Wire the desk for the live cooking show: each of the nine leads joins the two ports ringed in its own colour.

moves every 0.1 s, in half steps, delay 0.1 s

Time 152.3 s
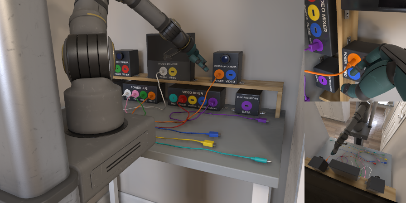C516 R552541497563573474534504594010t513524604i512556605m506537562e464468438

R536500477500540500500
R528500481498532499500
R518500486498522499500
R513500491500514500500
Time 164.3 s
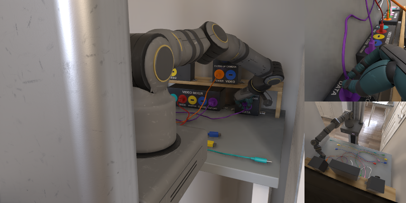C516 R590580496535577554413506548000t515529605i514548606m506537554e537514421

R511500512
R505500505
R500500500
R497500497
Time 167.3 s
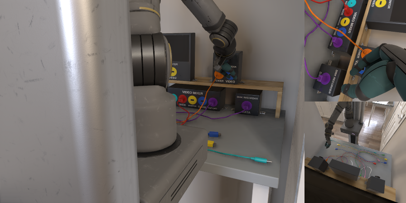C516 R565546472565573519467505594010t512523604i513556605m505536562e496459403

R425534448499550502500e403502489
R429544451500548500500
R431556456500548500500
R438576462502546499500
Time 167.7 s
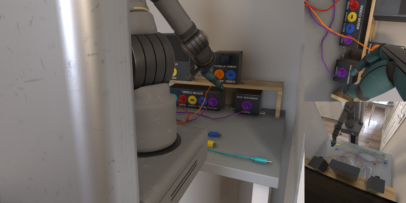C516 R553553463567574499495506600010t512523604i513556605m505536562e478462404

R444594463502544499500
R452608466503540497500
R461614470502532499500
R474600480502522499500
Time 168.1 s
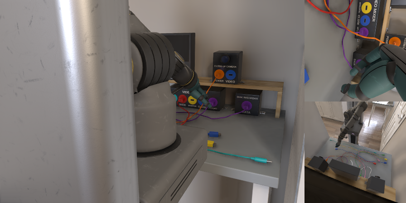C516 R544570456566573485518504598010t512523604i513556605m505536562e457481412

R489578488
R497548495
R501526498
hold
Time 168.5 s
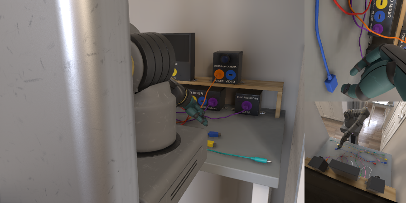C516 R542580455566573482523503597010t512523604i513556605m505536562e453491415

hold
hold
hold
R507520498499498502500
R510538494499496502500
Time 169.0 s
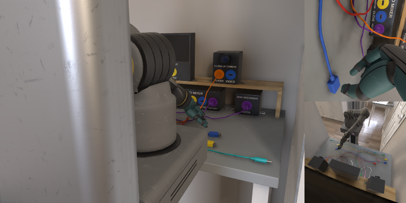C516 R542581455566573482523504597010t512523604i513556605m505536562e453492416

R512544495500496500500
R509538496
R507526498500498500500
R507516498
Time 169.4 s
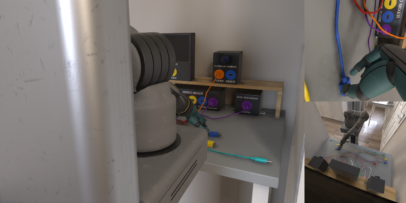C516 R544588454566573483521504598010t512523604i513556605m505536562e454498419

R504508499
hold
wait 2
Rt500505500i500496500
hold
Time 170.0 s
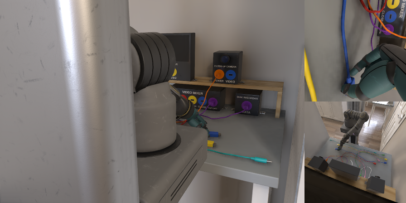C516 R544589454566573483521504598010t512523604i513556605m505536562e455499420

Rt500505500i500495500
Rt500505500i500495500
Rt500505500i500495500
Rt500505500i500495500
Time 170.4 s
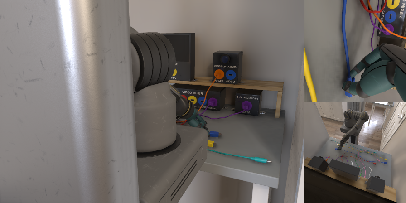C516 R544589454566573483521504598003t512529605i513551606m505536562e455499420

Rt500505500i501494500
Rt501503499i501496499
Rt501507497i502492497m500500498
Rt501508497i502491496m500500497
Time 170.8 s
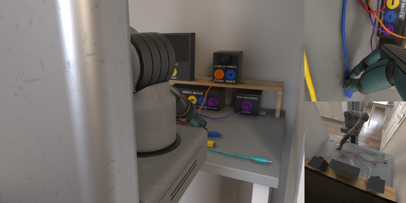C516 R544589454566573483521504598000t513531605i513549606m505536562e455498420

R502498501
R502496501m500500497
R502486501
R502476499t500506498i500494498m500500497
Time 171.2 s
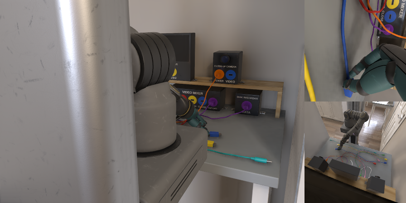C516 R544589454566573483521504598000t513530605i514549606m505536559e455498420

R502470499t500504498i500495498
R502470499m500501498
R502478501
R502484501m500500501
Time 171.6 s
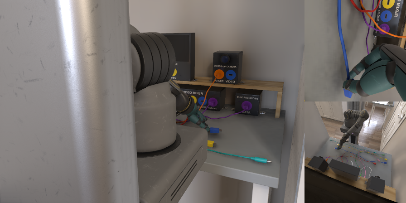C516 R544584454566573483521504598001t513530604i514548605m505537556e455493418

hold
hold
hold
hold
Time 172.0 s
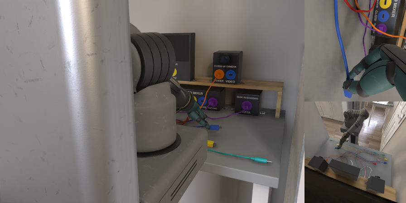C516 R544583454566573483521504598000t513530604i514548605m505537557e455492418

R529496485
R558490471
R582488461
R589486459
R588486462500496500500
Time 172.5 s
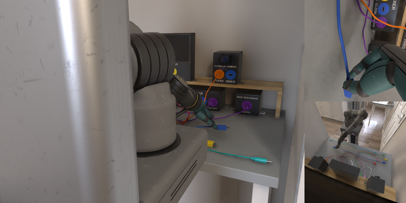C516 R553581450566573483521504598000t513530604i514549605m505537557e465490423

R581482469500494500500e575488529
R570478480500488500500
R561474490502482501500
R549470503502476501500
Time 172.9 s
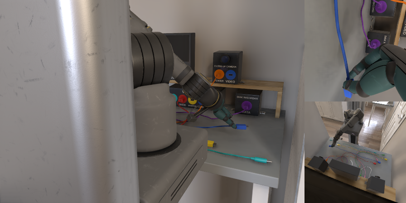C516 R566578446567573486517504599000t513530604i514549605m505537557e477487427

R541466516502470501500
R529462529502462501500
R520458539502456501500
R514456546502454501500
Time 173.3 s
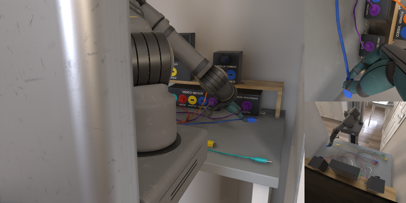C516 R572573449568573499498503600000t513530604i514549605m505537557e486483427

R511454549502452501500
R511454549502452501500e540488492
R513454549502450501500e538494496
R513454551502450501500
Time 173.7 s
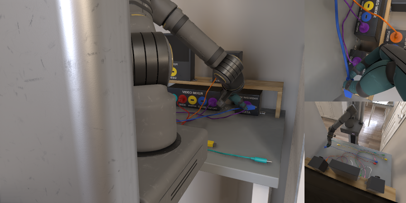C516 R574566457566573516475502597000t513530604i514549605m505537557e491480425

R513454551502450501500
R513454551502452501500
R513456551502452501500
R506456558504452501500
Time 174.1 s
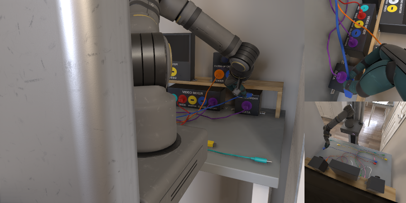C516 R576557467557573537445501584000t513530604i514549605m505537557e500480425

R500458566504450501500
R489462584502450501500
R481466598502452501500e534534514
R476474607502456501500
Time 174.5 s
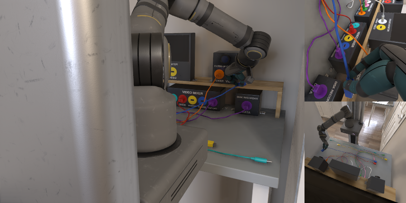C516 R575550480544573553424499565000t513530604i514549605m505537557e507483426

R480484607502464501500
R491496585502476501500t501506499
R502504559t501507498i501494498m500500499
R507506533502494501500t501508498i501493498
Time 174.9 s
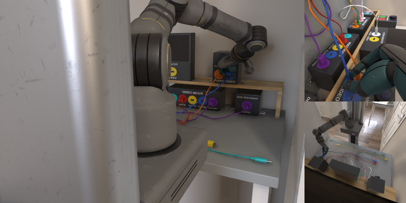C516 R571548497533573560413499549000t513530605i514549605m505537557e512490428

R508504517t500507498i501494498m500500498
Rt500505499i500495499m500500499
hold
Rm500500501
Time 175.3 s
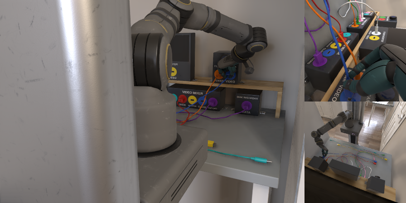C516 R572549500532572561412499547000t513530605i513549606m505537556e514492429

R500500500
hold
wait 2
R502498501
R505498505491500502500
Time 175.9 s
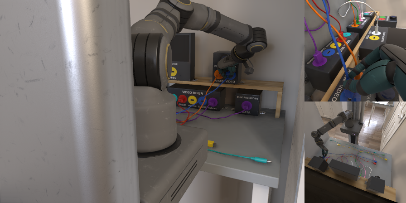C516 R572549500532572561412498547000t513530605i513549606m505537557e514492429

R506498510485498502500
R507498512
R507498512
R509500513
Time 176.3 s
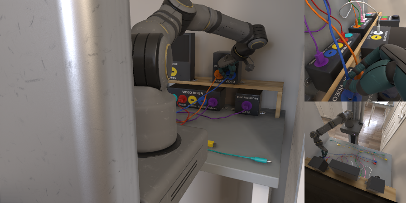C516 R573549502531576557411501546000t513530605i513549606m505537557e516494429

R509500513
R507500510500500500500
R507500506
Rt499506498i501494498
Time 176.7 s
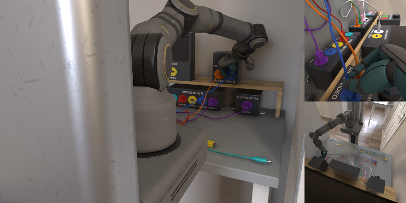C516 R574549503530577556411501546000t514531605i513549606m505537557e518496429

Rt499507498i501493498
Ri501492497m500500499
Rt499508497i501491497m500500498
R508500508
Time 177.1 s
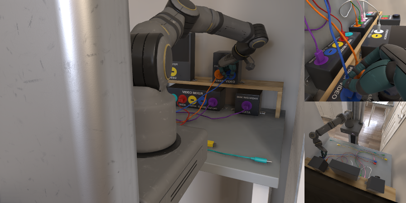C516 R574549503530577556411501546000t515531605i513549606m505537556e518496429

R511500513m500500498
R516500517m500501498
R519502522
R519502522
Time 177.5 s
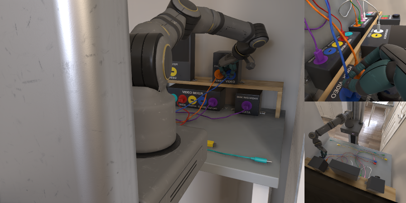C516 R575548504530577556411501546000t515531604i514549606m505538553e520497428

hold
R511504512
R507502506
R502502501
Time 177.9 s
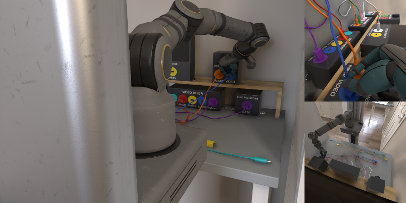C516 R575548504530577556411501546000t515531604i514549606m505538553e521498428

R501502498
R499500496
R501500498500502500500
R501500498
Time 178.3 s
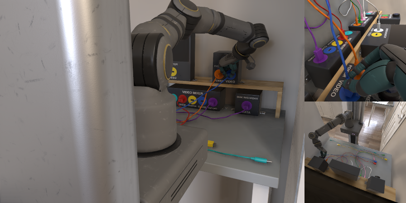C516 R575549504530577557411501546000t514531604i513549606m505538553e519496429

Rt499507498i501492497
Rt499505499i501494498m500500501
Ri501495498m500499502
Rt500504499m500500502
R501498498t500501499i501497499
R499496496t500496500i500502500m500501503
Rt499493500i499505500m500500504
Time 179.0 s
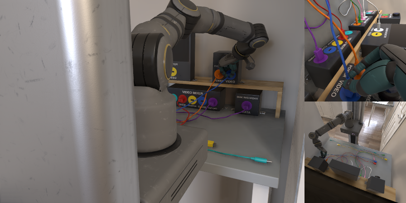C516 R575549504531577556412501547001t513530604i514550606m505538556e518496429

R496490491i499506499
R489472478
R481450464500502500500t500498500i500502500m500500502
R474444453500508500500
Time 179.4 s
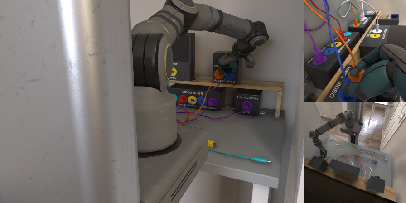C516 R574546502531577556412501547010t512524605i513555605m505538559e517494428

R469452448500518500500e428436490
R465474447501528498500m500500501
R465492448499538498500
R463506448499544498500
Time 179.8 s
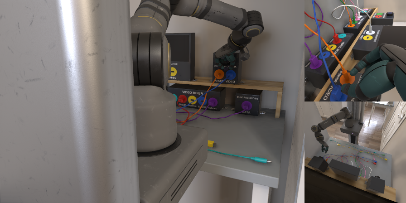C516 R569539493537576553417501556011t512524605i513555605m505538561e506483427

R463514446498548499500m500499501
R461518445498548499500
R462522444498548499500
R460524443499548498500m500500501e417474462
